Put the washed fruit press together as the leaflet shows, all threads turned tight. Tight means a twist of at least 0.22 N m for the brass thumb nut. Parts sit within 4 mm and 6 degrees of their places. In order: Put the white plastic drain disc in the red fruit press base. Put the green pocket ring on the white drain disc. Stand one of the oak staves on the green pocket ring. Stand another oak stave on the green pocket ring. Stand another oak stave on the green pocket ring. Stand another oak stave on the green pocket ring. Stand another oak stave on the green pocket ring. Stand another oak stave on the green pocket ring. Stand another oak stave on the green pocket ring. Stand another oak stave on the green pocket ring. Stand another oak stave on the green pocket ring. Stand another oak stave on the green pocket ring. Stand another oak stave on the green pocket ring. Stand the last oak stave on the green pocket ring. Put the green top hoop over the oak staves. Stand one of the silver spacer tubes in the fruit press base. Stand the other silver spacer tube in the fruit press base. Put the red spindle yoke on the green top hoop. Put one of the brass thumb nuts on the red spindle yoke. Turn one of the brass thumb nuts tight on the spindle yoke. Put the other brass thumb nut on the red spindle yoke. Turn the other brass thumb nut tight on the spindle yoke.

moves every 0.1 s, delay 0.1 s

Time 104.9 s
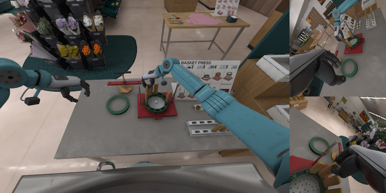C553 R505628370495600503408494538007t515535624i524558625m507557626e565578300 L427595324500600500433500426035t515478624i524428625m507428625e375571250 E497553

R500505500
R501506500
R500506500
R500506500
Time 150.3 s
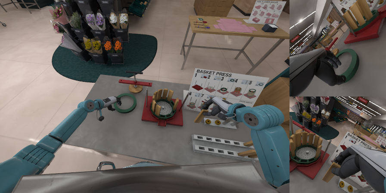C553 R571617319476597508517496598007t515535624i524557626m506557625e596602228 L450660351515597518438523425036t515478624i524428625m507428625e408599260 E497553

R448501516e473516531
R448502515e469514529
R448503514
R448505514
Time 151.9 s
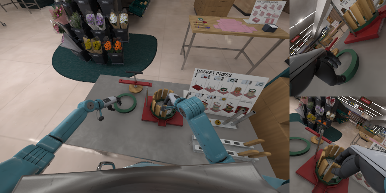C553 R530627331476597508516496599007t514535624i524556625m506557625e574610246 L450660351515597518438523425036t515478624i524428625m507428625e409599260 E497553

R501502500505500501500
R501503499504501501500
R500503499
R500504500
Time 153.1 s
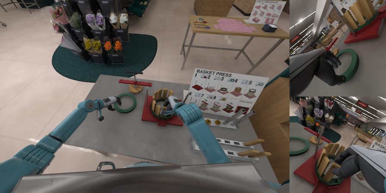C553 R530632331474596513517491598007t514535624i524556625m506557625e575610241 L450660351515597518438523425036t515478624i524428625m507428625e408599260 E497553

R500506500
R500506500
R500505500
R500503500
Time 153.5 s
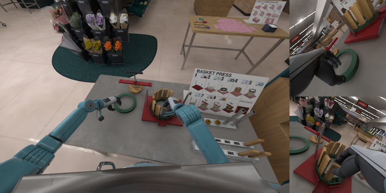C553 R530635331474596513517491598007t514535624i524556625m506557625e575610240 L450660351515597518438523425036t515478624i524428625m507428625e408599260 E497553

hold
hold
R500500500t501507498i499496498m500496498
R500499500t500499500i500499500m500499500
Ri500501500m500501500
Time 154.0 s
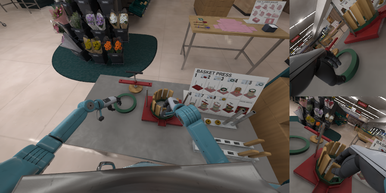C553 R530635331474596513517491598008t515534624i524557625m506557625e575610240 L450660351515597518438523425036t515478624i524428625m507428625e409599260 E497553

Rt500499500i500502500m500502500
Rt500499500i500503500m500503500
R500498500t500498500i500503500m500503500
R500488500t500495500i500506500m500506500
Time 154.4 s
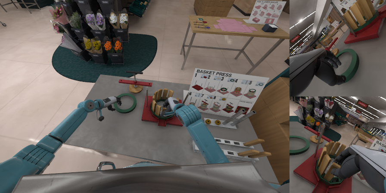C553 R530634331474596513517491598013t514532624i524560626m506560626e575610240 L450660351515597518438523425036t515478624i524428625m507428625e408599260 E497553

R500479500500499500500t500497500
R500480500500496499500
R501486500500493499500t501500500m500501500
R503492499500488499500
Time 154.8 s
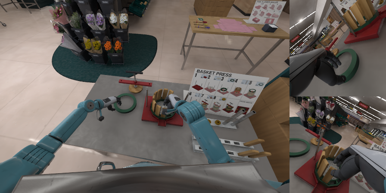C553 R530627331474596511510491599021t515529624i524565626m506565626e577610243 L450660351515597518438523425036t515478624i524428625m507428625e409599260 E497553

R506495498499484499500t501499500i500501500m500501500
R509497496499482499500t500499500
R511498495500481498500
R513498493500480498500
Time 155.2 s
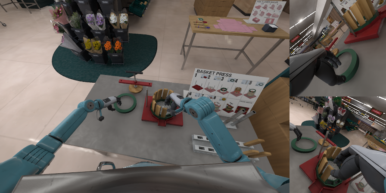C553 R534625329475597505486492599022t515528624i524565626m506566626e589605246 L450660351515597518438523425036t515478624i524428625m507428625e408599260 E497553

R516499492500480499500
R518500491500481499500
R519501490500481499500
R520501489500481499500
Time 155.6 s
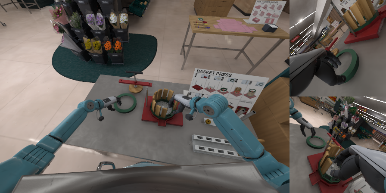C553 R541625325477597498459492591022t515528624i524565626m506566626e603597247 L450660351515597518438523425036t515478624i524428625m507428625e408599260 E497553

R522501488500480499500
R523502487500480499500
R524502487501481499500
R524502486501481498500
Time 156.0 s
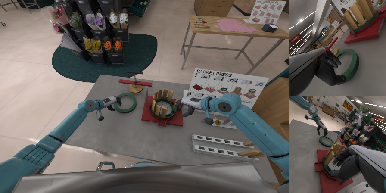C553 R551626319480598493435492575022t515528624i524565626m506566626e615587246 L450660351515597518438523425036t515478624i524428625m507428625e408599260 E497553

R525502486501481498500
R526503486501481499500
R526503485501480499500
R526503485501480499500
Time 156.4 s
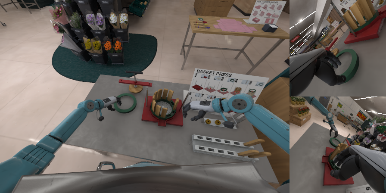C553 R562627313485598490416493554022t515528624i524565626m506566626e623578244 L450660351515597518438523425036t515478624i524428625m507428625e408599260 E497553

R527502485501480499500
R528503484501480499500
R529503484501480499500
R530503484501481499500
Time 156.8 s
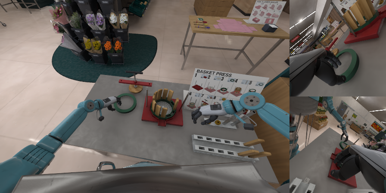C553 R574628306489599488404493527022t515528624i524566626m506566626e626572243 L450660351515597518438523425036t515478624i524428625m507428625e408599260 E497553

R531502484501481499500
R531503483502480499500
R531503483502480499500
R531503484501481499500
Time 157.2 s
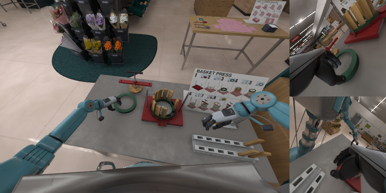C553 R587629299494599489400493499022t515528624i524565626m506566626e628567242 L450660351515597518438523425036t515478624i524428625m507428625e408599260 E497553

R531503484501481499500
R530503484502480500500
R530502484502480500500
R529502484501481500500
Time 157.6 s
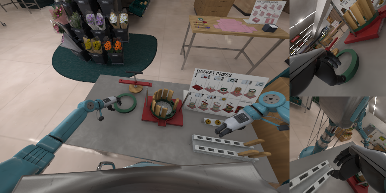C553 R600630293497599490405494471022t515528624i524566626m506566626e630564242 L450660351515597518438523425036t515478624i524428625m507428625e408599260 E497553

R529502484501481499500
R528503484501480500500
R528502485502480500500
R527502486502481500500
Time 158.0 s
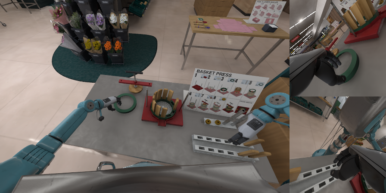C553 R612631286499600492417494445022t515528624i524566626m506566626e631560242 L450660351515597518438523425036t515478624i524428625m507428625e408599260 E497553

R527502486501481500500
R526502487501481500500
R524503487501480500500
R521503488501480501500
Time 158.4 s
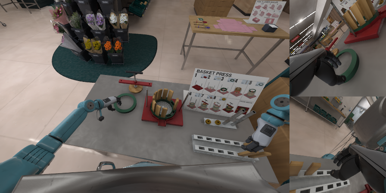C553 R623632280500600494436495424022t515528624i524565626m506566626e632557242 L450660351515597518438523425036t515478624i524428625m507428625e408599260 E497553

R519503490501481501500
R517504492501481501500
R514504493501481501500
R510505494501481501500
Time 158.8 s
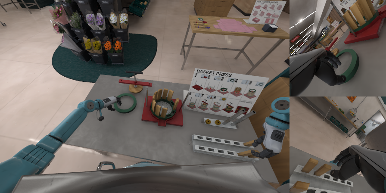C553 R630634277500600495460495409022t515528624i524566626m506566626e633555242 L450660351515597518438523425036t515478624i524428625m507428625e408599260 E497553

R508505495501481501500
R505505497501484501500
R502506499501488501500
R501512500500494500500
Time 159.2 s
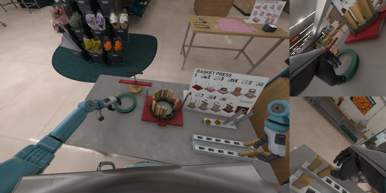C553 R633636275499600497482496402022t515528624i524566626m506566626e633554243 L450660351515597518438523425036t515478624i524428625m507428625e409599260 E497553

R500517500500498500500
R499512500
R499505500
hold
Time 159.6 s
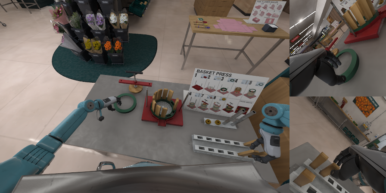C553 R633641275499600496484496401022t515528624i524565626m506566626e632559242 L450660351515597518438523425036t515478624i524428625m507428625e408599260 E497553

hold
hold
R501501501t500505500i500494500m500495500
R501502501
R501502501500501499500i500494500m500494500
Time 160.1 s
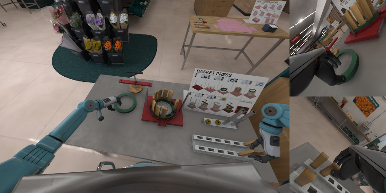C553 R633641276499600497484496401016t515531624i524562626m506563626e631560243 L450660351515597518438523425036t515478624i524428625m507428625e409599260 E497553

Rt500504500i500494500m500494500
R500500500500500500500t500504500i500494500m500494500
Rt500504500i500494500m500494500
Rt500503499i500497499m500498499
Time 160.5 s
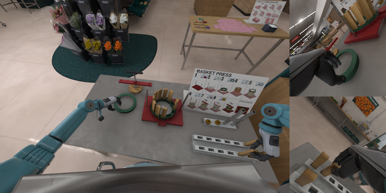C553 R633641276499600496483496401009t515533625i524557626m506557626e631560243 L450660351515597518438523425036t515478624i524428625m507428625e409599260 E497553

R500499500t501509497i499496498m500497498
R500490500t501515495i498494497m500495496
R500479500t502516494
R500474500500501500500t502515495i498492497m499493497
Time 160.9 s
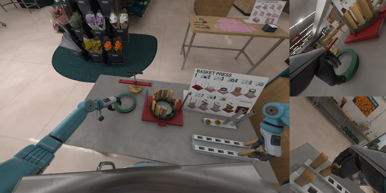C553 R633637276499600497483497401007t515534624i524556626m507557625e633556243 L450660351515597518438523425036t515478624i524428625m507428625e408599260 E497553

R499474501500503500500
R494477510500507500500
R488480520499511500500
R482481530500514501500
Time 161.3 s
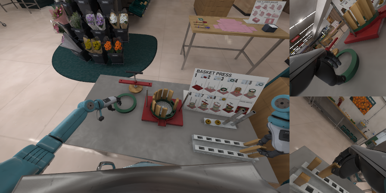C553 R631627280500600497474497404007t515535624i524557626m506557625e634551244 L450660351515597518438523425036t515478624i524428625m507428625e409599260 E497553

R476481538500514500500e490530519
R473482543500513500500e489523529
R471483544500512500500e489513534
R470485543500512500500e488507536
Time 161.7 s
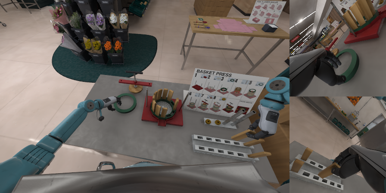C553 R620620297499600497456496410007t515535624i524557626m506557625e629560254 L450660351515597518438523425036t515478624i524428625m507428625e408599259 E497553

R470485543500512500500e487503536
R469485543501512500500e486502536
R469485543501512500500e484501535
R468486542501512501500e482499534
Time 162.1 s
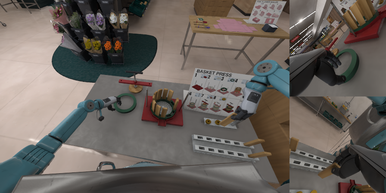C553 R607613315499600497440496420007t515535624i524557626m506557625e623561270 L450659351515597518438523425036t515478624i524428625m507428625e408599259 E497553

R467487541501512501500e482493534
R467488541500512500500e480490534
R467488541500513500500e479487533
R466488540501513500500e478488531
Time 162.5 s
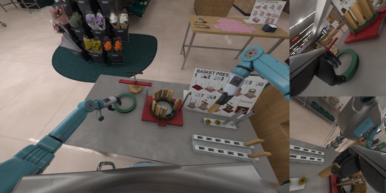C553 R593608332497600497427496432007t515535624i524557626m506557625e614558285 L450660351515597518438523425036t515478624i524428625m507428625e408599260 E497553

R465490539501512500500e474492529
R462493537501512500500
R460496536501512500500
R457501531500512500500
